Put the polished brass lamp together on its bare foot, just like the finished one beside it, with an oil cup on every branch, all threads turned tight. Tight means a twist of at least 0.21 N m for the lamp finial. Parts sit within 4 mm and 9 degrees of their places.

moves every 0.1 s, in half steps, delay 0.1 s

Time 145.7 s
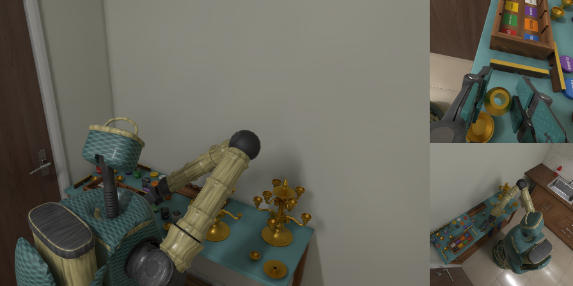C527 R426768607444573540558500582037e534646537

R480488510
R457512525e469512538
R452534529
R459548524
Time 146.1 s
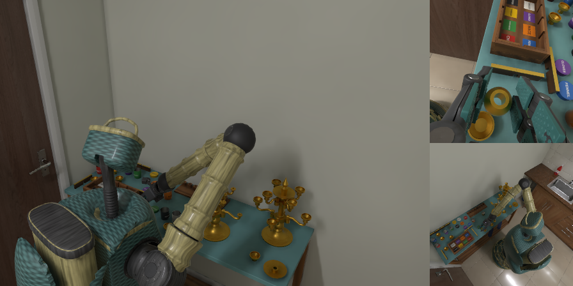C527 R425763607444573539558500582037e527640536

R477558513
R490558507
R496548501
R500532500
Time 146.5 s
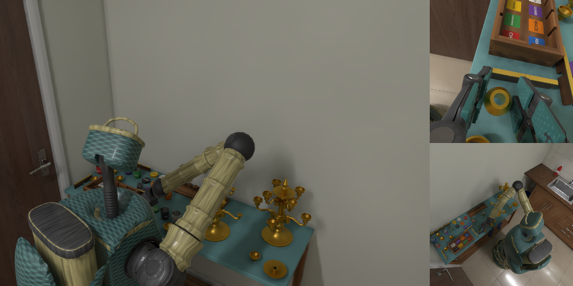C527 R417776612444573539558500582037e531657548

R500520500
R499512498
R500506500
hold
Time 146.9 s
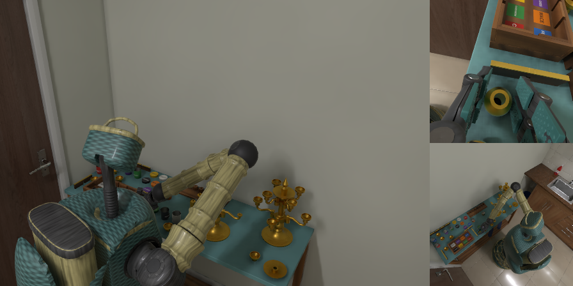C527 R417781612444573539558500582037e535665551

hold
hold
R500500500500500500512
hold
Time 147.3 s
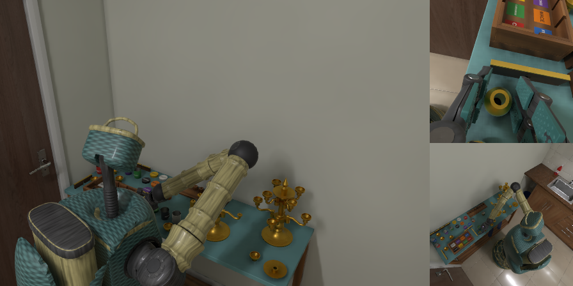C527 R417782612444573539558500582037e535665552

hold
hold
R505494496e500488492
R514484490e501474481
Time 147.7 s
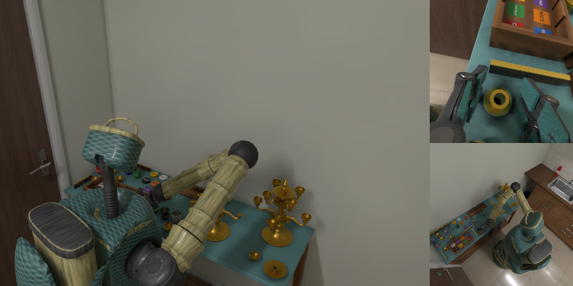C527 R417782612444573539558500582049e535665552

R527464479e505450461
R545440468e508418433
R552430464499502498500e497400420
R548432465497506497500e482396418
